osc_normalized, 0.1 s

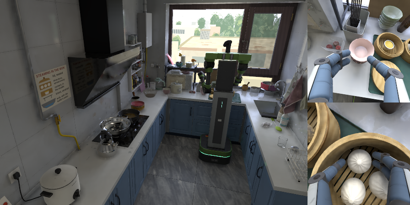R 705 -126 243, 35 26 -90, 59 -81 0, 64, tips 0 -41 145, 12 40 146, -12 41 147. L 498 268 465, 69 4 -72, 6 -100 0, 40, tips 0 29 146, 12 -28 147, -12 -28 147. Base. Camera -2898 259 1437, 90 23 -38, 25 -97 0

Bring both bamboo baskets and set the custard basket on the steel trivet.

[0.004, 0.001, 0.083, 0.000, 0.000, 0.000, -0.03, 0.000, 0.000, 0.000, 0.000, 0.000, 0.000, 0.000, 0.000, 0.000, 0.070, -0.039, -0.022, -0.028, 0.039, -0.031, 0.36, 0.000, 0.000, 0.000, 0.000, 0.000, 0.000, 0.000, 0.000, 0.000, 0.000, 0.000, 0.000]
